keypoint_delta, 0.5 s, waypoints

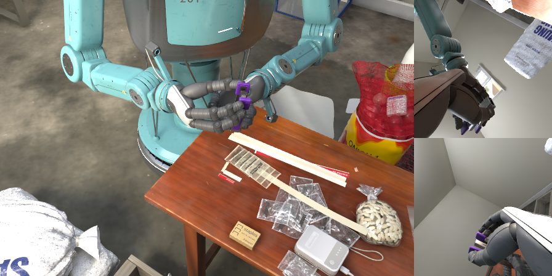R 51 424 472, 94 -34 -7, -7 -1 -100, 45, tips 16 17 125, 22 76 126, 4 77 125. L 52 497 482, 0 -24 -97, 100 9 -2, 17, tips 16 -29 124, 21 -62 124, 5 -61 125. Camera 725, 0 75 67, 100 0 0

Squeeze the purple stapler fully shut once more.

R501502500500499493501500507t500505500i499494500m500496501 L500500500485498500515501499t499489497i500503499m500506498
